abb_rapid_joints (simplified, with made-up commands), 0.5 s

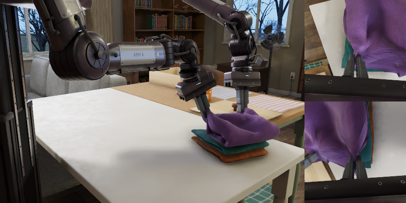R joints 14 -7 -55 77 26 -72 100, 468 115 110, 38 9 -92, -86 -33 -39, 5. L joints 77 21 -113 50 -51 19 54, 599 164 109, 2 -26 -97, -95 -32 7, 5. Torso joints 856. Base. Camera 297 -720 367, 0 97 -26, 100 0 0
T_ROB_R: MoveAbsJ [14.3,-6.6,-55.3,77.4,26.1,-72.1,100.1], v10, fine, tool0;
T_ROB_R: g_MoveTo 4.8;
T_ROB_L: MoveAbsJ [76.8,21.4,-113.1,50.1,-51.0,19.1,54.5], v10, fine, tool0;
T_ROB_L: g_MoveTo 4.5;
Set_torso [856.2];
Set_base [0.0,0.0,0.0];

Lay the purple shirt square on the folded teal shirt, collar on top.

T_ROB_R: MoveAbsJ [15.2,-6.3,-56.1,75.8,21.9,-71.1,105.3], v20, fine, tool0;
T_ROB_R: g_MoveTo 2.9;
T_ROB_L: MoveAbsJ [75.9,21.5,-113.4,49.2,-50.2,19.3,53.8], v20, fine, tool0;
T_ROB_L: g_MoveTo 2.2;
Set_base [0.0,0.1,0.0];
